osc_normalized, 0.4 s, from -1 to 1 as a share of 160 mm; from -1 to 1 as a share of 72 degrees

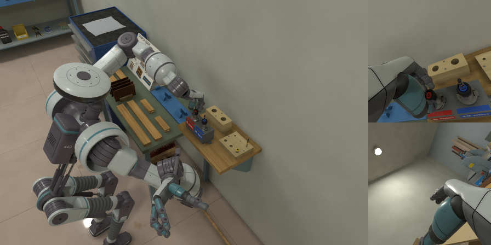R 108 -776 450, 2 -99 16, -97 2 23, 119, tips 21 -14 152, 30 130 154, 6 130 154. L 667 -180 140, -1 -1 -100, -98 -18 1, 29, tips 22 -35 153, 34 -83 154, 9 -85 153. Camera -142 -1095 1217, 45 57 -69, 78 -63 -1

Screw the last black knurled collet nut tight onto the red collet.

[0.005, 0.002, 0.000, 0.000, 0.000, 0.000, -1.00, 0.000, 0.000, 0.000, 0.000, 0.000, 0.000, 0.000, 0.000, 0.000, 0.004, 0.009, 0.000, 0.004, -0.002, 0.658, 0.55, -0.002, 0.003, 0.002, -0.006, -0.001, 0.000, 0.000, 0.027, 0.006]
